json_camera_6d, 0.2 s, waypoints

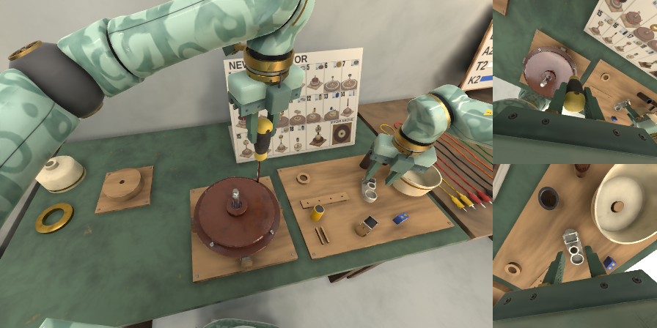R 351 36 530, 0 64 77, 92 30 -25, 39. L 29 -61 392, -1 62 78, 88 -36 30, 31. Base. Head 6 50. Camera 494, 0 -64 -77
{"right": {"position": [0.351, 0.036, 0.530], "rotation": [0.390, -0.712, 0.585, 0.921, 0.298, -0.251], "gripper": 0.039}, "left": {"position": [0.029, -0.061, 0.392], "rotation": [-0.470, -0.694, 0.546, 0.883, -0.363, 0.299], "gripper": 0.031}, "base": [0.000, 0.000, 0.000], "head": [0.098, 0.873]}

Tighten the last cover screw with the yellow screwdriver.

{"right": {"position": [0.351, 0.036, 0.530], "rotation": [0.390, -0.712, 0.585, 0.921, 0.298, -0.251], "gripper": 0.039}, "left": {"position": [0.030, -0.060, 0.393], "rotation": [-0.001, -0.783, 0.621, 1.000, -0.003, -0.002], "gripper": 0.022}, "base": [0.000, 0.000, 0.000], "head": [0.100, 0.874]}
